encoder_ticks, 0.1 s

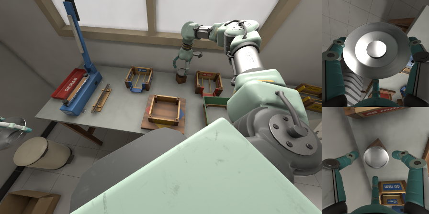R joints 93 50 -116 55 127 -83 -75, 577 -510 122, 4 -4 -100, -20 98 -4, 87, tips 0 -52 147, 45 25 147, -45 26 146. L joints 101 55 -108 81 -112 98 6, 539 413 195, 0 0 -100, 98 20 0, 141, tips 0 83 145, 67 -35 147, -67 -36 147. Torso joints 391. Base. Camera 87 -36 633, 47 -28 -84, -51 -86 0
3109,2622,734,2675,3492,1105,1194,87,0,-52,147,45,25,147,-45,26,146,3197,2675,814,2970,772,3159,2115,141,0,83,145,67,-35,147,-67,-36,147,391,0,0,2048

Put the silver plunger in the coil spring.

3073,2617,742,2663,3474,1142,1175,87,0,-51,146,45,26,147,-45,26,147,3198,2675,814,2970,772,3160,2115,126,0,71,149,58,-27,150,-59,-27,150,391,0,0,2048
